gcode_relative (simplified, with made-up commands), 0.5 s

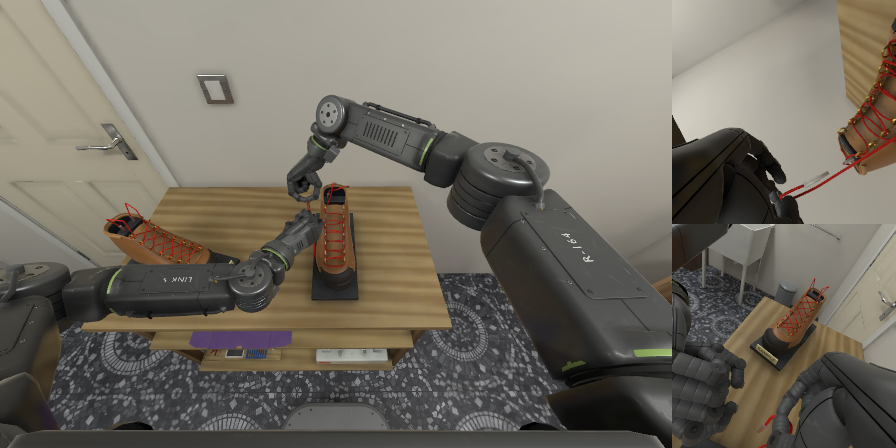R 544 69 304, -28 -13 -95, 12 98 -17, 0, tips 14 33 91, 16 43 92, 5 38 54, -8 36 48, -18 34 44. L 505 80 289, 95 19 -23, -22 97 -12, 6, tips 15 -26 90, 15 -53 91, 5 -37 62, -8 -34 55, -18 -32 50. Base. Head 0 50. Camera 132 1 718, 64 0 -77, 0 -100 0

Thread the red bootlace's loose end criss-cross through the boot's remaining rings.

T1 G91 G1 X-0.1 Y-0.2 Z0.1 A0.0 B0.0 C0.0 S0.2
T2 G91 G1 X8.1 Y-7.6 Z-2.8 A5.0 B-1.4 C-1.8 S6.2
